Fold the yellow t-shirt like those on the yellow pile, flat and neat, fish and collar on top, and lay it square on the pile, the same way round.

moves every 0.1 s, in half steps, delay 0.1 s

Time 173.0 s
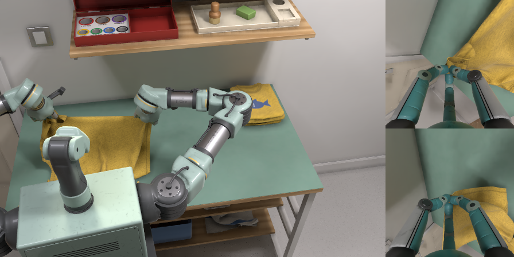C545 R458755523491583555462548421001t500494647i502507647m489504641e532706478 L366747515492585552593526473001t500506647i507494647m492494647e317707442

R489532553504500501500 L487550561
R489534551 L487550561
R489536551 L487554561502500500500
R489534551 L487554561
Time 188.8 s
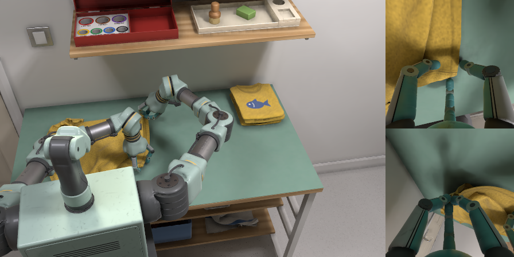C545 R451783557452584526470513405001t500494647i502507647m489504641e520730484 L447800504508600502591492541044t500531647i526485646m474485647e384739462

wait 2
Lt500495500i497501501m505503500
hold
Lt500494500i497502501m505503500
L501502496t500495500i496502501m505503500
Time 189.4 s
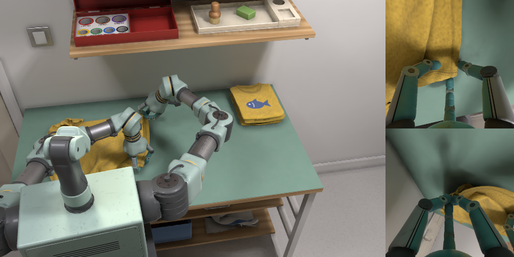C545 R451783558452584526470513405001t500494647i502507647m489504641e520730484 L447800504508600502591492541038t500526647i525486646m478487647e384739462

Lt500495500i501500500m505503500
Lt500495500m505503500
L501502494t500495500m505503500
Lt500495500m505503500
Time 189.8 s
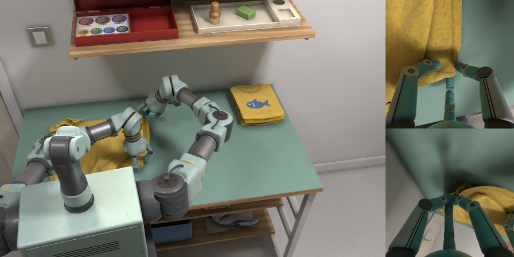C545 R451783557452584526470513405001t500494647i502507647m489504641e520730484 L447800504508600502591492542030t500520647i525485646m483491647e385739463

Lt500495500i501500501m505503500
Lt500495500m505503500
Lt500495500i501499501m505503500
L499502496t500494500m506503500
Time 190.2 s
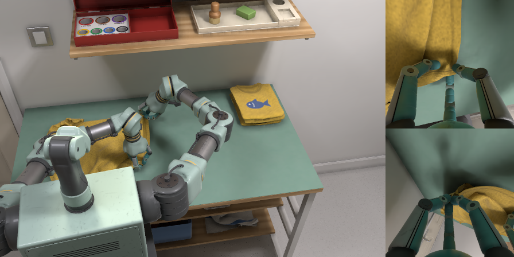C545 R451783557452584526470513405001t500494647i502507647m489504641e520730484 L447800504508600502591492541021t500514647i526485646m489494647e384739463

Lt500494500m506503500
Lt500494499m506503499
Lt500493499m507504498
Lt500493499m504503499
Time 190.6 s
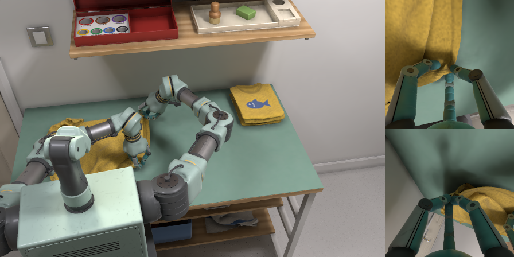C545 R451783557452584526470513405001t500494647i502507647m489504641e520730484 L447800504508600502591492541016t500509648i526485646m493495648e384739463

Lt500493496i494503498m509506494
Lt500483489i481511492m522514484
Lt500474482i471517484m532520472
Lt500472481i474515484m534522469
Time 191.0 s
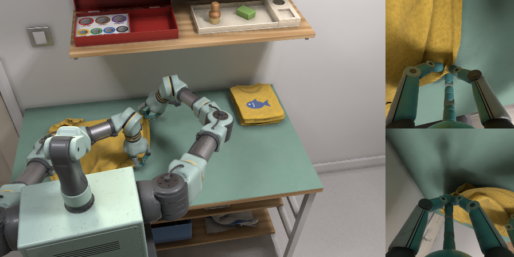C545 R451783558452584526470513405001t500494647i502507647m489504641e520730484 L447800504508600501591492541006t500507647i515491642m495494648e385739462

Li485509490m532523470
L498502498t500475483i486508492
hold
hold
Lt500475483i485509491
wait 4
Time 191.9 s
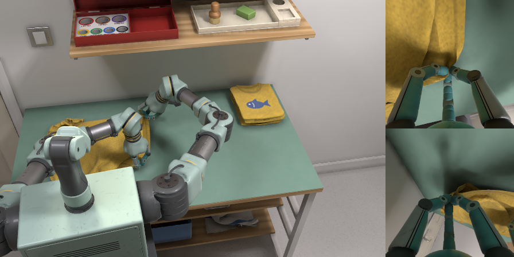C545 R451783557452584526470513405001t500494647i502507647m489504641e520730484 L447801504508600501591492541001t500505646i510494640m497492647e385739462

L496504499
hold
L496502499
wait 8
L499496496
L501494496500500498500
L505488493501500496500
L509482492
L510478490501500496500
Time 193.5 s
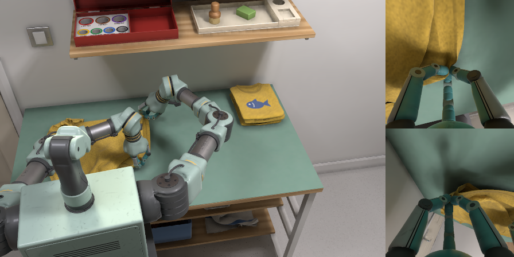C545 R451783558452584526470513405001t500494647i502507647m489504641e520730484 L448800504510600501591491541001t500505646i510494640m497492647e384739462

L511476492501500496500t500475483
L510476490501500496500
L509476492501500496500
L509478492501500496500m531524470
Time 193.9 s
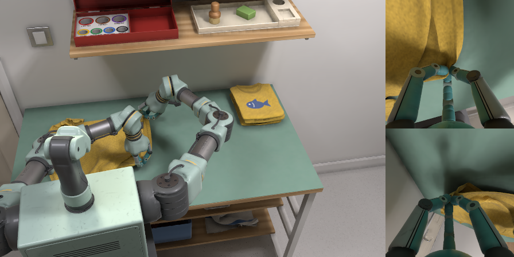C545 R451783558452584526470513405001t500494647i502507647m489504641e520730484 L450796503512599502590488541001t500505646i510494640m497492648e384738463

L507482493
hold
L501494496
Lt500475482
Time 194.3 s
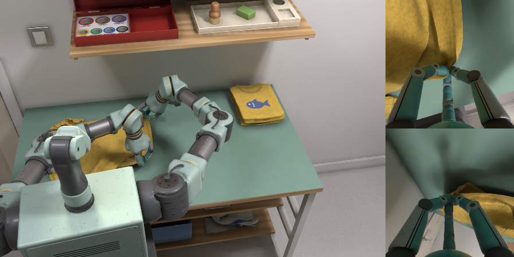C545 R451783558452584526470513405001t500494647i502507647m489504641e520730484 L451794502513599502590487541001t500505646i510494640m497492648e383737463

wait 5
R499496494 L501494496500500498500
R501496492 L507490493
R504496489500502498500 L512486490501500496500
R506496487 L516484487501500496500
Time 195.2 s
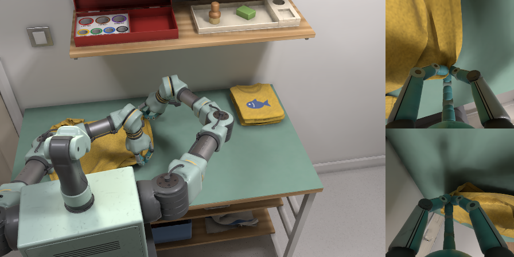C545 R451783557452584526470513405001t500494647i502507647m489504641e520730484 L452793502514599502590486541001t500505646i510494640m497492648e384737463

R505496485499502496500 L518482485501500494500
R505496483 L519482482501500494500
R507496481 L523482482501500494500
R508496478499500496500 L525484479501500494500
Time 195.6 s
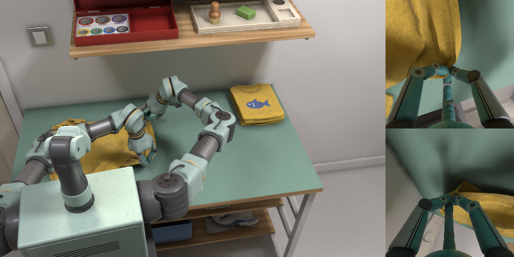C545 R452783555454585527469513406001t500494647i502507647m489504641e522730483 L455791500517598503590483541001t500505646i510494640m497492648e384737463

R510498476497502496500 L529484479501500494500
R510496476497502494500 L528486477501500494500
R510496474 L530490474503498491500
R512496474497502494500 L530492474503500491500
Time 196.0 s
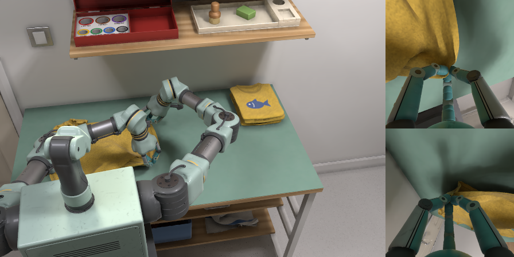C545 R454783551456586526469513406001t500494647i502507647m489504641e525729482 L461789496521598503589480541001t500505646i510494640m497492648e385737463

R511498472 L532496472503500491500e510506498
R511500470497502494500 L532496472501500492500e510502498
R511504470497500494500 L531500470501500492500e509508496
R511506470495500495500 L529500470501500492500
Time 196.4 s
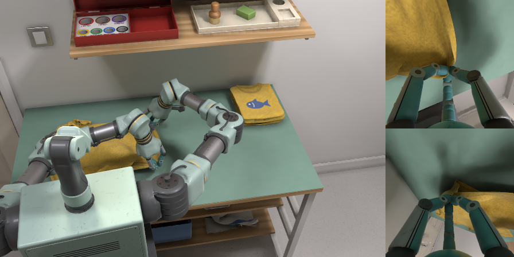C545 R457784547459588525468512406001t500494647i502507647m489504641e528728480 L466788492526597504588475541001t500505646i511494640m497492648e386738463

R511510470495500495500 L527504471501500492500
R511512470495502495500 L527504471501500494500
R509514470495502495500 L526506473501500494500
R509512472495502495500 L526506473501500494500
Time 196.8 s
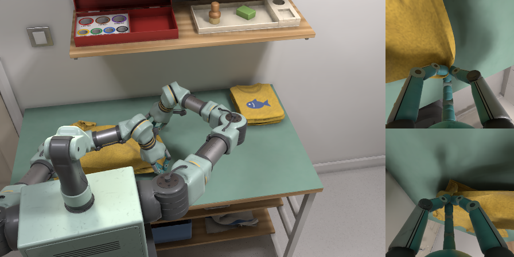C545 R459786542462590523468511406001t500494647i502507647m489504641e530728479 L472789487530595505586471541001t500505646i511494640m497492648e388741462

R508512474495500495500 L522508474501500494500
R508510476495500495500 L520508476501500496500
R506508479495500497500 L517506479501500496500e508504499
R505506481 L513506483e506496501
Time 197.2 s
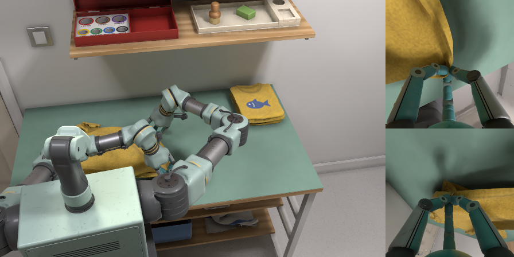C545 R460788538465591520468509406001t500494647i502507647m489504641e532728478 L476791484533594505585468541001t500505646i511494640m497492648e389744460

R504502487498500498500 L508502488
hold
hold
hold
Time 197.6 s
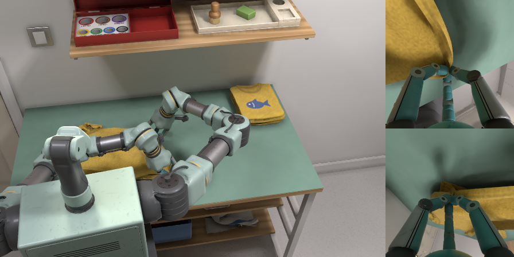C545 R461789536465592519468508406001t500494647i502507647m489504641e533728477 L477792482534594505585467541001t500505646i511494640m497492648e390743461

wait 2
R498496498
R496496499
hold
R497496496
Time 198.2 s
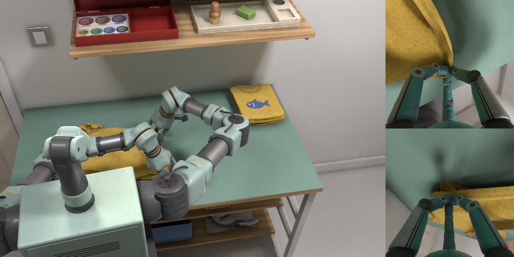C545 R461789536465592519468508406001t500494647i502507647m489504641e533728477 L477792482534594505585467541001t500505646i511494640m497492648e390743461

hold
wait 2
R497500494498502498500 L497498494502502500500
R494504491495502495500 L497498492504506499500
R490506488493502493500 L496498489504510499500
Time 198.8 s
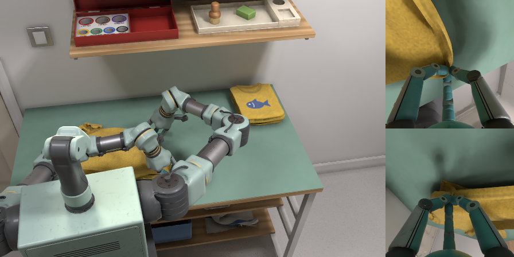C545 R461789536466592519468507406001t500494647i502507647m489504641e533728477 L477792482534594505585467541001t500505646i511494640m497492648e390743461

R489508486492502491500 L496498487504514501500
R489510482490502490500 L495498485506516501500
R486514480488502488500 L495498485506518501500
R486514480486502488500 L495498485506518501500t500475483
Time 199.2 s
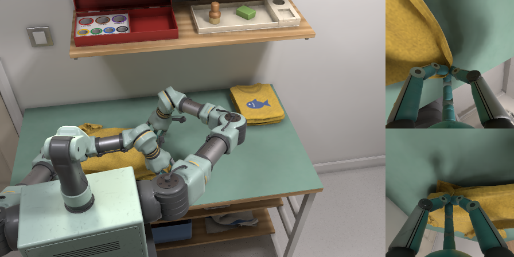C545 R459791534470594515467505406001t500494647i502507647m489504641e530728479 L477792480534594506588466534000t500504646i512495640m499492648e389743461

R486514480488502488500 L495498485506518501500
R486512480488502488500 L493500485506516501500i482507490
R487510482490500488500 L496498487506514501500
R489510484490500490500 L495498485504512501500
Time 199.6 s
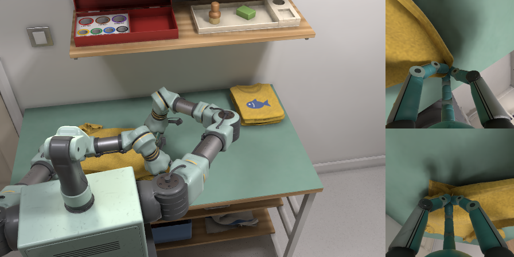C545 R457794531477597508466500406001t500494647i502507647m489504641e525727482 L476792478534594506591466523001t500502646i514497640m502491647e388742461

R492508487492500491500 L496496491502510502500i480505490
R494504491 Lt500477484
L499496496502504500500
hold
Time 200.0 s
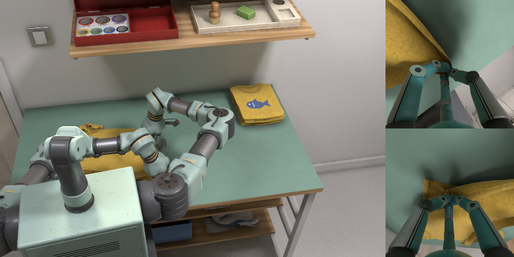C545 R456796529482598503466497406001t500494647i502507647m489504641e521727484 L475792477534594506593466516002t500500644i515500640m506489645e387742461

Lm523528473
Li479503490
Lm518528476
Rt500521485i475480476m515493490 Lt500486490i483496494m515526479
